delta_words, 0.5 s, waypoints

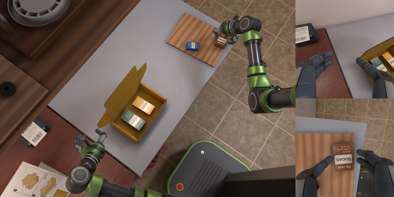R 405 1192 732, 9 98 18, 91 0 -42, 58, tips 0 -38 146, 12 37 147, -12 37 147. L -239 1067 192, -31 69 66, 90 0 44, 55, tips 0 37 145, 12 -36 147, -12 -36 146. Base. Camera 1994, 0 95 31, 100 0 0

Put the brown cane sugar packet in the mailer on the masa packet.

R down 21 tipaway 0 close 8t500502500i500493500m500493500 L right 0 open 1t500500500i500500500m500500501 B500500500
